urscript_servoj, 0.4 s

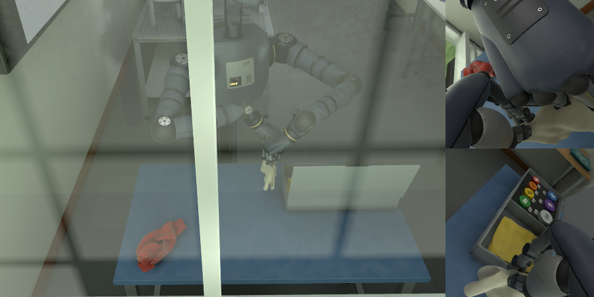R joints 76 34 -91 130 57 -58 33, 358 18 197, 0 0 -100, 37 93 0, 0, tips 14 36 125, 22 50 126, 9 51 125, -10 43 56, -22 42 51. L joints 79 27 -87 96 107 -63 -50, 445 -17 198, 0 0 -100, 37 93 0, 0, tips 14 -38 125, 26 -48 125, 8 -51 125, -10 -43 56, -22 -42 51. Torso joints 762. Base. Camera 1601 -699 1272, -74 31 -60, 39 92 -2
servoj([1.3291, 0.5974, -1.5884, 2.2682, 0.9876, -1.0197, 0.5770]) # right
rq_move(255) # right
set_thumb([0.014, 0.036, 0.125]) # right
set_index([0.022, 0.050, 0.126]) # right
set_middle([0.009, 0.051, 0.125]) # right
set_ring([-0.010, 0.043, 0.056]) # right
set_little([-0.022, 0.042, 0.051]) # right
servoj([1.3714, 0.4714, -1.5191, 1.6762, 1.8671, -1.0948, -0.8721]) # left
rq_move(255) # left
set_thumb([0.014, -0.038, 0.125]) # left
set_index([0.026, -0.048, 0.125]) # left
set_middle([0.008, -0.051, 0.125]) # left
set_ring([-0.010, -0.043, 0.056]) # left
set_little([-0.022, -0.042, 0.051]) # left
set_torso([0.762])
set_base([0.000, 0.000, 0.0000])

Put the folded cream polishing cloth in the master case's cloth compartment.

servoj([1.2754, 0.4740, -1.6084, 2.1534, 0.9060, -1.0189, 0.6101]) # right
set_thumb([0.018, 0.070, 0.110]) # right
set_index([0.019, 0.035, 0.119]) # right
set_middle([0.005, 0.038, 0.117]) # right
set_little([-0.021, 0.041, 0.052]) # right
servoj([1.3166, 0.5366, -1.5105, 1.6405, 1.8782, -1.1200, -1.0009]) # left
set_thumb([0.018, -0.068, 0.111]) # left
set_index([0.019, -0.035, 0.119]) # left
set_middle([0.004, -0.037, 0.117]) # left
set_little([-0.021, -0.041, 0.052]) # left
